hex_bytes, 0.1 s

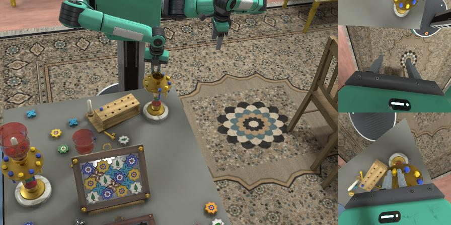R 23 1258 1364, 1 100 0, 99 -1 -10, 16. L 281 1038 1339, 0 100 -1, -15 1 99, 65. Base. Camera 2298, 5 75 66, 100 -7 0

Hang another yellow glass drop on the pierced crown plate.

8007FF811800800800C3780080080080080080068A800800800
